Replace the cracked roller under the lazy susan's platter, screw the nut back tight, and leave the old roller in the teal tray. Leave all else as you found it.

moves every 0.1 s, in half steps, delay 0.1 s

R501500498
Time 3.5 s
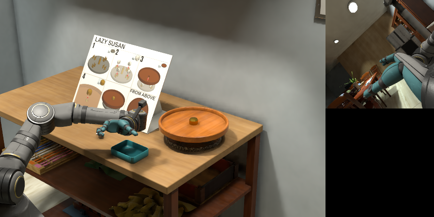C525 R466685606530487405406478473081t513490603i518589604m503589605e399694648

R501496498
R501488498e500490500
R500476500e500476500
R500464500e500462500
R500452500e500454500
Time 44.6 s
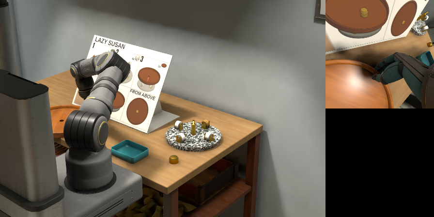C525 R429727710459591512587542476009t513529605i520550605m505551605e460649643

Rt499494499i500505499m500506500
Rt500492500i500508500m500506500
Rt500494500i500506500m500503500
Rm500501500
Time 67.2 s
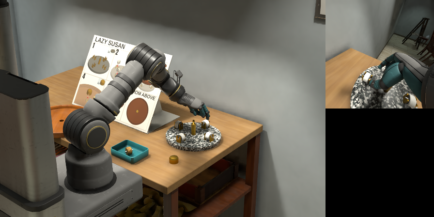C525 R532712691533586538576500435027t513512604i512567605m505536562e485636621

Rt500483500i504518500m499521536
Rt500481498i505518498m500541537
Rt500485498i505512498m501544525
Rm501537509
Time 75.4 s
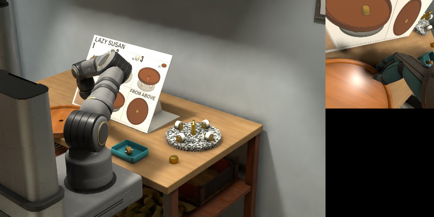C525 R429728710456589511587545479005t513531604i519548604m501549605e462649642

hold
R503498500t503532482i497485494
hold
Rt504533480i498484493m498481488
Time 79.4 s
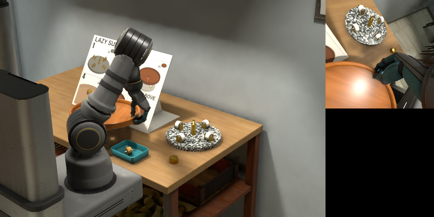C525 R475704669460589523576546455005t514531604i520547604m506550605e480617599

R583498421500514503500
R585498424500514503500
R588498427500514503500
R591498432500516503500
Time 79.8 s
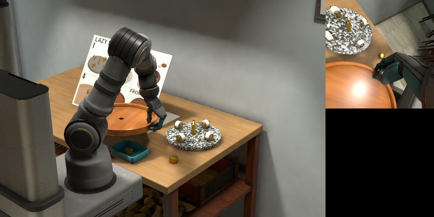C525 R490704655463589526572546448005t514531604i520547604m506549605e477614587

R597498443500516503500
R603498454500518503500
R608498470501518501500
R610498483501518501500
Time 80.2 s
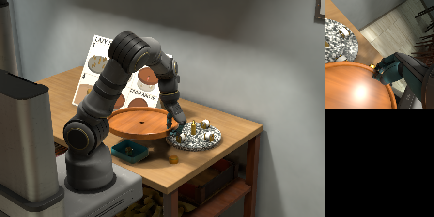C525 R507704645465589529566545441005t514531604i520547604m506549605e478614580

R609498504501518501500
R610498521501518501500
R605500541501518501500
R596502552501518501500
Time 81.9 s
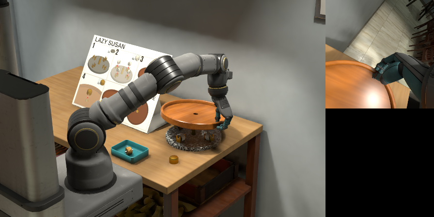C525 R545706661474589537550545426005t515531604i520547604m506549605e500636597

R496498496508500497500
R496500496508500494500
R493500496508500494500
R494500495507500496500
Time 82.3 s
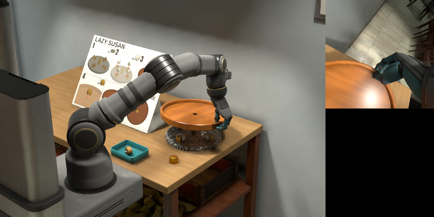C525 R544706660476589539551546427005t515531604i520547604m506549605e499635595

R494500495508500497500
R494500495508500497500
R493502496510500495500
R496504496507500496500
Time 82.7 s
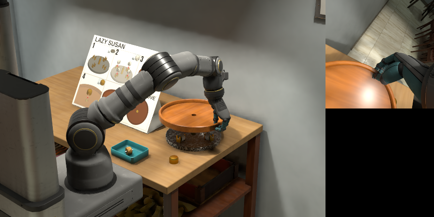C525 R543707660479588542553546429005t514531604i520547604m506549605e498632592

R496506496507500496500
R498510496
R499512499
R500512500
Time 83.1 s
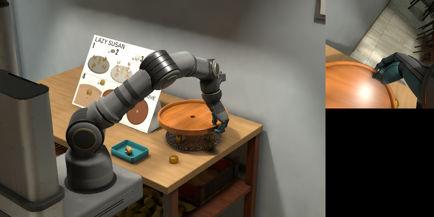C525 R542708659483588544555546430005t514531604i520547604m506549605e497631591

R500512500
R501512499
R500512500
R500510500
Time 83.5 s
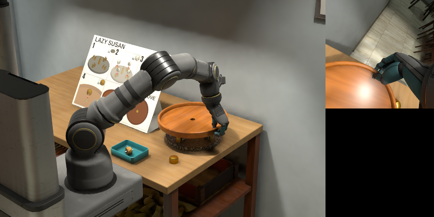C525 R542711659483588544555546430005t514531604i520547604m506549605e498632591

R500510500t507541469m497475482
R501510499
R499512499
R499510499
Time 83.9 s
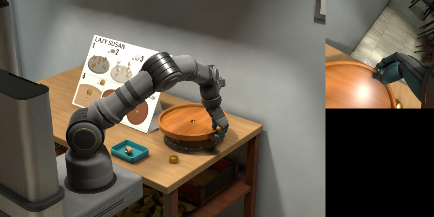C525 R543713659483588544555546430005t514531604i520547604m506549605e498632591

R499506499
hold
hold
R500498500
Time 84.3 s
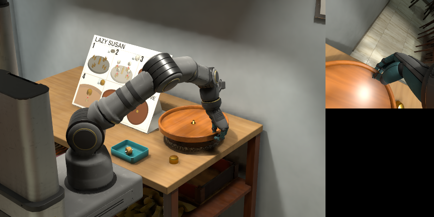C525 R542715659483588544555546430005t514531604i520547604m506549605e499633591

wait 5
R499500501500500500500t503530483i497487494m498483489
R499498501t501508497i499497499m500496498
R499478501t500499500i500501500m500501500
R494454497500500500500
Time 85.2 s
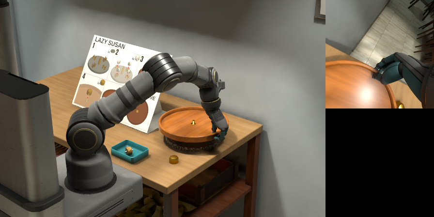C525 R542715659483588543555545429006t514530604i521548605m506550605e499633592

R474440489493500499500
R450442477483500495500t500500499i500500499m499500500
R421462467473502491500t500494500i500505500m500504500
R404482459466504487500t499495501m500504500
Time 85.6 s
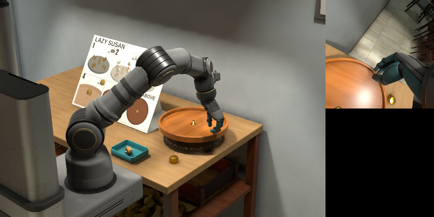C525 R535705656486592537556538426010t514529603i521550604m505552605e492625591

R395508456461504486500t499490501i500510501m500509500
R397526455460502487500t499487501i500514501m500512500
R401542456461502488500t499488500m500511500
R411548460464502488500i499508500
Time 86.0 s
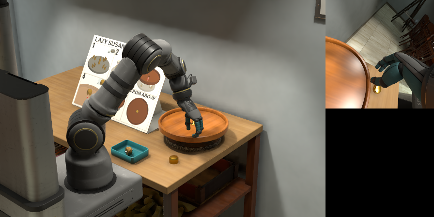C525 R518709648494599515557516419035t513516604i521564605m506563605e485620595

R427546467471502490500
R444538475480502492500t500498500
R466524484487502496500
R483512492
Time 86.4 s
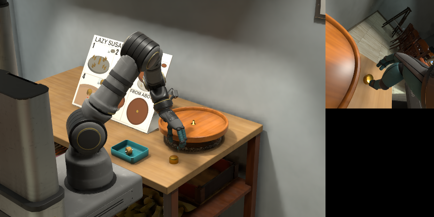C525 R507715643500600502556502417042t513512604i520567605m506566605e484621600

R494504497
hold
hold
hold
R500516500500502500500
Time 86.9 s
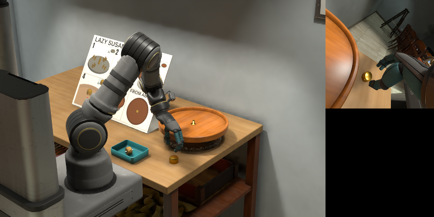C525 R506716643500600500556500417042t513512604i520567605m506566605e484621601

R500534497500504500500
R500550497500506500500
R500552497
R500548497500504500500
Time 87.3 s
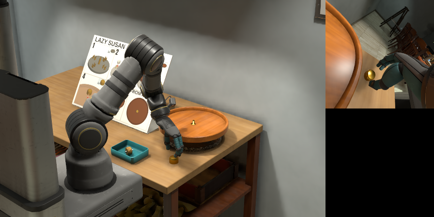C525 R506722642500600500554500416042t513512604i520567605m506566605e487624603

R500540497500504500500
R501526499
R500512500
hold
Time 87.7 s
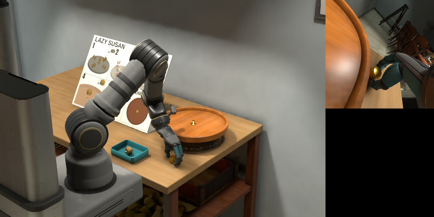C525 R506729642500600500552500415042t513512604i520567605m506566605e490628606

Rt500503500i500497500m500497500
Rt500506500i500495500m500495500
Rm500495500
Ri500495500m500495500
Rt500504500i500495500m500495500
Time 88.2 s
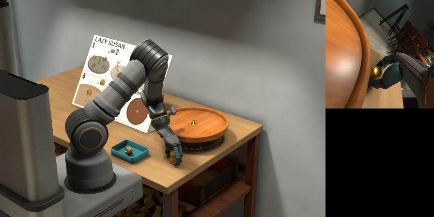C525 R506729642500600500552500415034t513516604i520563605m506562605e490628606

Ri500495500m500495500
Rt500504500i500501500m500495500
Rt500499500m500495500
Rt500501500i500498500m500499500
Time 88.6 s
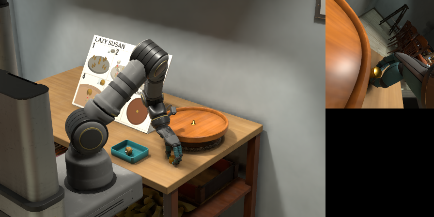C525 R506729642500600500552500415027t513519605i520560605m506557606e490628606

Rt501509498i500493499m499496498
Rt501518496i499489498m499493497
Rt501519495m499492497
Rt501519495i499490498m500491497
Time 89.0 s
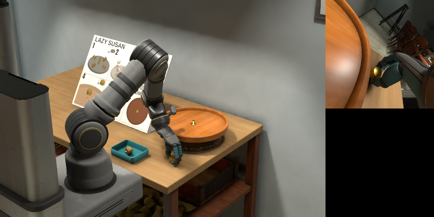C525 R506729642500600500552500415024t512520604i520558605m505555605e490628606

hold
R501498499500498500500t502519494i499489497
R503488503500490500500t502520494
R503474506500480500500i498489497m499491496
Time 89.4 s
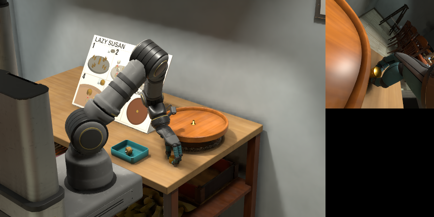C525 R506729642500600500553500415024t512520604i521558606m506555605e490628606

R505456510500468500500t503521494
R505446510500460500500m499490496e474464470
R506440511500456500500t503522493
R506438511500454500500
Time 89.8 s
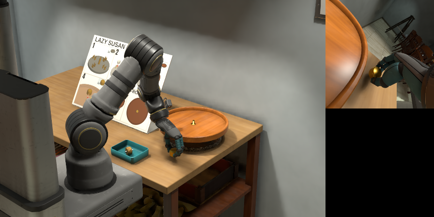C525 R506721644500600500568500427024t513520604i520558605m505555605e486624603

R506436514500454500500
R506438514499454499500
R508444515499454499500
R509454517500456500500
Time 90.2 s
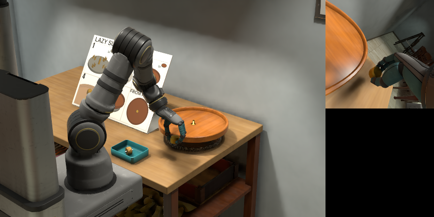C525 R507711646500600500585500448023t513521604i520558606m505555605e479616596

R511466521500458500500
R512478525500460500500
R514488529500460500500
R515496531500462500500
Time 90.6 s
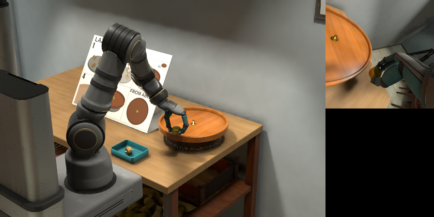C525 R509705650500600500596500471023t513521604i520558606m505555605e473612592

R515498533500462500500
R515500533500462500500
R517500532501462501500
R517500532501462501500t502521493i498488496
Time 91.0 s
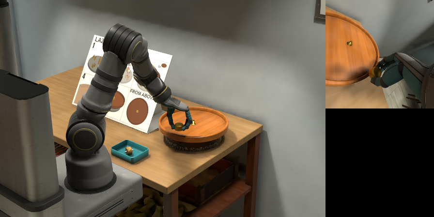C525 R512705655500600499600500494023t513521604i520558606m505555605e473612592

R517498532501462501500
R515498533500462500500e521508492
R515498533501462499500
R515500533501462499500
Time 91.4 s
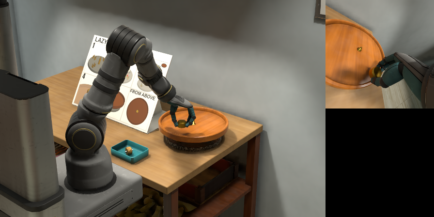C525 R514705661500600499598500517023t513521604i519558605m504555605e476613591

R517500532501462499500
R517500532500462500500
R517500532500462500500
R514500532501462501500
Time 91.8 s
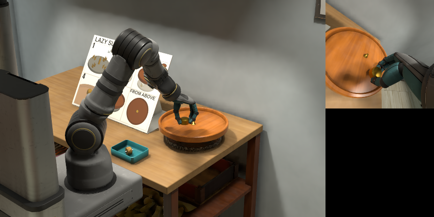C525 R517705667500600500592500539023t513521604i519558605m504555605e480615590

R514498532501462501500
R514498532501462501500
R517498532501462499500
R517500532501462499500
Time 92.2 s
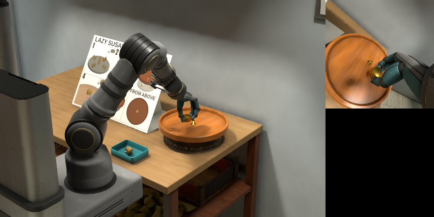C525 R519705673500600500580500559023t513521604i519558605m504555605e485618589

R515500533500462500500
R515500533500462500500
R515500533500462500500
R515498531501464501500t501521493i499488497m501491497
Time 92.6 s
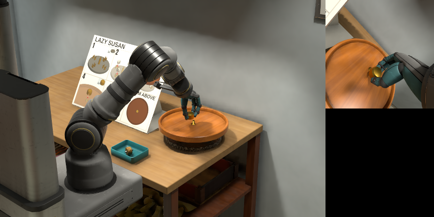C525 R522705679500600499562500578023t513521604i519558605m504555605e493625588

R515498528501468501500
R512498522503474500500
R509500514501482499500
hold
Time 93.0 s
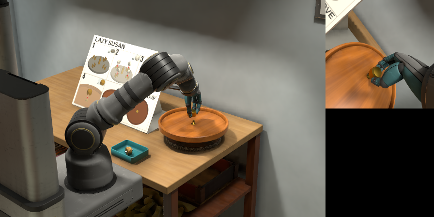C525 R524705683500600500548500588023t512521604i520558605m506555605e498631587

R500498503
hold
hold
hold
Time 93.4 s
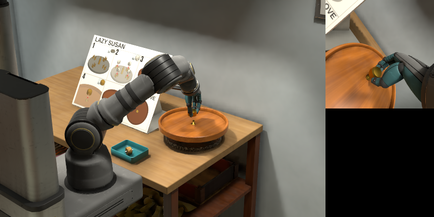C525 R524705684500600500547500588023t512521604i520558605m506555605e499632587

R501500499
R503504497501500499500
R505506494504500496500
R505508494
R504510496
R501512499
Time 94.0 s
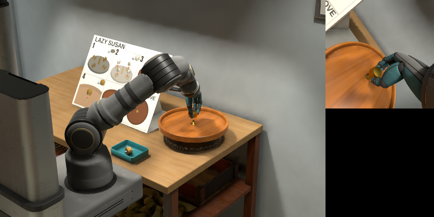C525 R525706683502600502547497588023t512521604i520558605m506555605e498631587

R500514500
R500512500t503521494m499490496
R500512500
R500510500
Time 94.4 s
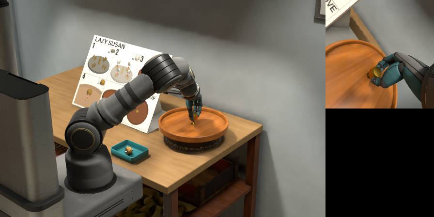C525 R525709683502600502547497588023t512521604i520558605m506555605e498632587

R500510500
R500508500
R500508500
R500508500
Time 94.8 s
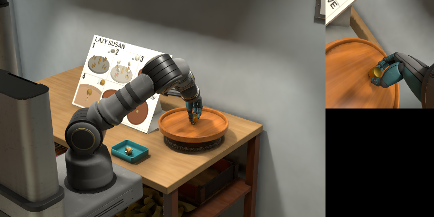C525 R525710683502600502547497588024t512521604i520558605m506555605e499632588

R500510500
hold
hold
hold
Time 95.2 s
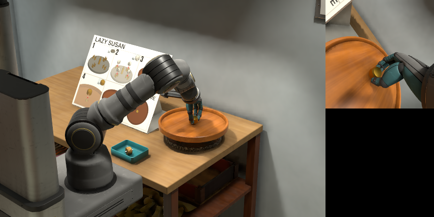C525 R525712683502600502547497588024t512521604i520558605m505555605e499633588

hold
R497498503499500501500t502511497i499493498m500495498
R496500507496500504500t500499500i500499500m500499500
R496500510i500501500m500501500
R498498511t500499500i500502500m500502500
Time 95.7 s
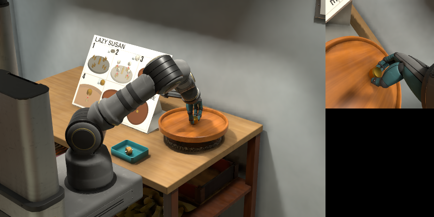C525 R525712683501600500547499588026t511519604i520559605m505556606e500634589

R502498513t501500500i500503500m500503500
R506498514t501500500i500504500m500503500
R509500517t502495500i500508500m500509500
R508500518t503491499i500513500m500514500
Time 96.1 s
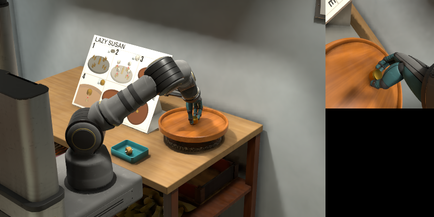C525 R525712685500600500547500588034t510513605i520561605m505559606e500635590

R499500527t504487499i500515500m500516500
R491500536t505490499i500510500
R493498540t504494500i500504500
R501498540
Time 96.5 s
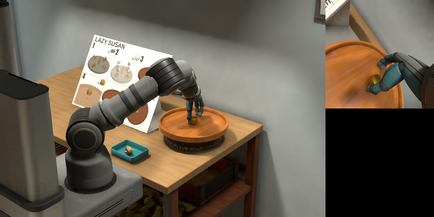C525 R525712690500600500547500588065t514498604i520577606m506575606e501637595

R514498532t501500500
R523500525t499502500
R532500513t498504501
R535500503t496504501
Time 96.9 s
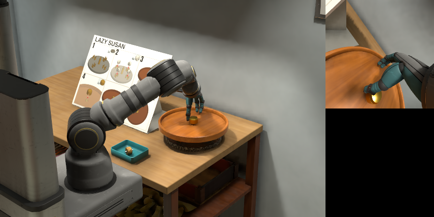C525 R527712696500600500547500588067t518497604i520577606m506576606e502641599

R535500489t493505501
R533500476t490505500
R523502467
R512502461t486497499
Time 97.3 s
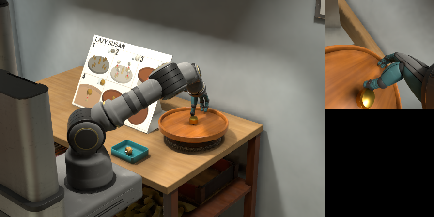C525 R532712695500600500548500588055t521509605i520577606m506576606e503642597

R495504462t486491499
R479504467t490487499
R468502481t496486499
R466500493t501489499
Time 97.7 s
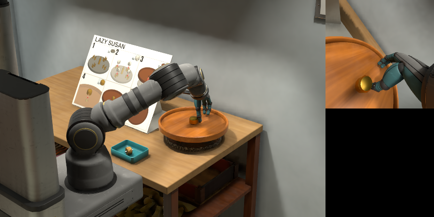C525 R532712690500600500547500588057t505507604i520577606m506576606e503640593

R468500508t505493500
R474498519t507497500
R484498529t508501501
R497498535t508504501
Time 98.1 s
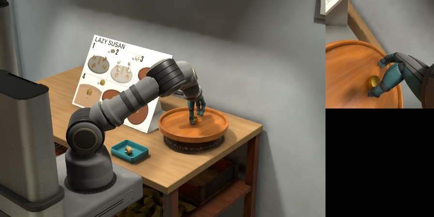C525 R526712690500600500547500588070t507494603i520577606m506576606e501637595

R510500534t507506501
R523500528t503508501
R533500515t500508501
R535500503t497507500
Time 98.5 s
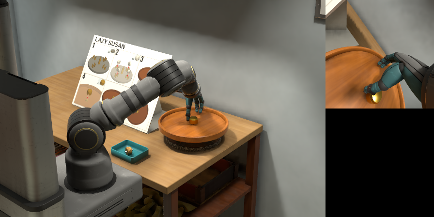C525 R526712695500600500547500588067t517497604i520577606m506576606e502640598

R535500489t494507500
R532500478t492504500
R522502468t490500500
R510502463t489496500
